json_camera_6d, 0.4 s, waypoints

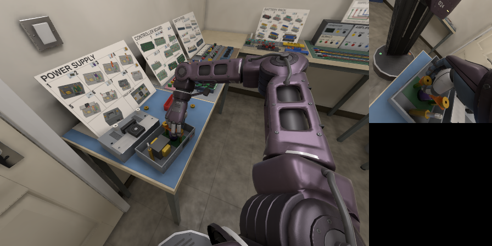R -17 27 528, 0 70 71, -37 66 -65, 25, tips 13 20 104, 20 58 105, 6 58 105, -8 34 55, -18 33 50. Base. Head -31 46. Camera 482, 0 -70 -72
{"arm": {"position": [-0.017, 0.027, 0.528], "rotation": [0.928, 0.268, -0.259, -0.373, 0.663, -0.650], "gripper": 0.025, "thumb": [0.013, 0.020, 0.104], "index": [0.020, 0.058, 0.105], "middle": [0.006, 0.058, 0.105], "ring": [-0.008, 0.034, 0.055], "little": [-0.018, 0.033, 0.050]}, "base": [0.000, 0.000, 0.000], "head": [-0.538, 0.798]}

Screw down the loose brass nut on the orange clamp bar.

{"arm": {"position": [-0.017, 0.027, 0.528], "rotation": [0.938, 0.249, -0.239, -0.346, 0.673, -0.653], "gripper": 0.024, "thumb": [0.013, 0.020, 0.104], "index": [0.020, 0.058, 0.105], "middle": [0.006, 0.058, 0.105], "ring": [-0.008, 0.034, 0.055], "little": [-0.018, 0.033, 0.050]}, "base": [0.000, 0.000, 0.000], "head": [-0.537, 0.798]}
